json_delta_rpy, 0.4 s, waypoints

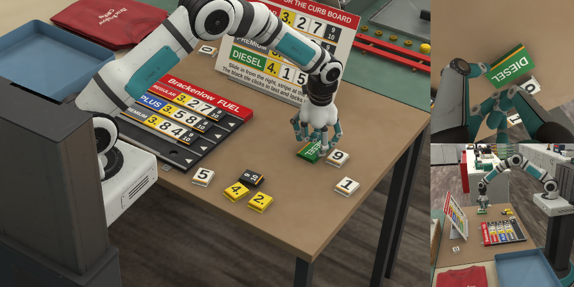R 599 -309 45, 0 2 -100, -12 -99 -2, 61, tips 0 -47 145, -20 7 93, 20 28 147, -20 28 147, 13 4 121. Base. Camera -823 -895 1280, 65 42 -63, 54 -84 0

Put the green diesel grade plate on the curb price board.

{"arm": {"position": {"x": -0.1, "y": 2.6, "z": -28.8}, "thumb": {"thumb_x": 0.0, "thumb_y": 0.3, "thumb_z": -0.2}, "index": {"index_x": 0.0, "index_y": -0.3, "index_z": 0.6}, "middle": {"middle_x": 0.0, "middle_y": 0.4, "middle_z": -0.1}, "ring": {"ring_x": 0.4, "ring_y": -0.6, "ring_z": 0.3}, "little": {"little_x": 1.7, "little_y": 0.4, "little_z": -1.9}}}
